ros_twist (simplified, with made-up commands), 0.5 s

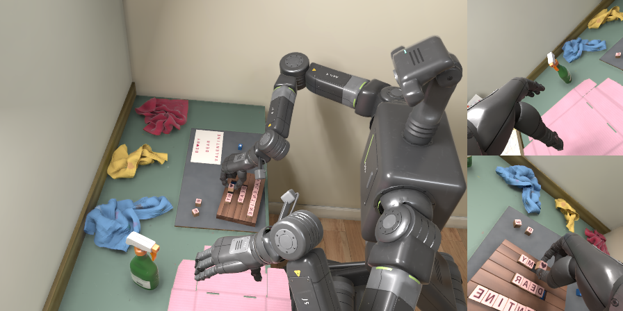R 450 -60 67, 1 0 -100, 100 0 1, 4, tips 15 34 124, 16 61 125, 7 45 63, -10 43 56, -22 41 51. L 377 350 276, 0 0 -100, -100 0 0, 96, tips 15 12 123, 21 -106 124, 4 -106 125, -13 -107 122, -28 -104 102. Base. Camera 337 762 1014, 10 -71 -70, -97 -22 8

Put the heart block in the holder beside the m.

right_twist: {linear: {x: 0.000, y: 0.002, z: -0.019}, angular: {x: 0.00, y: 0.00, z: -0.02}}
right_gripper: {position: 0.000}
right_thumb: {thumb_x: 0.000, thumb_y: 0.000, thumb_z: 0.000}
right_index: {index_x: 0.000, index_y: 0.000, index_z: 0.000}
right_middle: {middle_x: 0.000, middle_y: 0.000, middle_z: 0.000}
right_ring: {ring_x: 0.000, ring_y: 0.000, ring_z: 0.000}
right_little: {little_x: 0.000, little_y: 0.000, little_z: 0.000}
left_twist: {linear: {x: 0.000, y: 0.000, z: 0.000}, angular: {x: 0.00, y: 0.00, z: 0.00}}
left_gripper: {position: 0.096}
left_thumb: {thumb_x: 0.000, thumb_y: 0.000, thumb_z: 0.000}
left_index: {index_x: 0.000, index_y: 0.000, index_z: 0.000}
left_middle: {middle_x: 0.000, middle_y: 0.000, middle_z: 0.000}
left_ring: {ring_x: 0.000, ring_y: 0.000, ring_z: 0.000}
left_little: {little_x: 0.000, little_y: 0.000, little_z: 0.000}
cmd_vel: {linear: {x: 0.000, y: 0.000}, angular: {z: 0.000}}
